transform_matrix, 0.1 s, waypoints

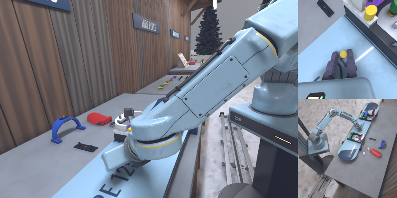R 693 63 54, 26 -69 -68, -94 -35 0, 23. Base. Camera 715 425 325, -25 -92 -30, -96 28 -7
matrix: 0.233 -0.938 0.256 0.693 -0.638 -0.347 -0.687 0.063 0.733 -0.004 -0.680 0.054; gripper: 0.023
base: 0.000 0.000 0.000

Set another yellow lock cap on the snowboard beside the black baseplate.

matrix: 0.230 -0.939 0.255 0.692 -0.639 -0.343 -0.688 0.065 0.734 -0.004 -0.680 0.062
base: 0.000 0.000 0.001
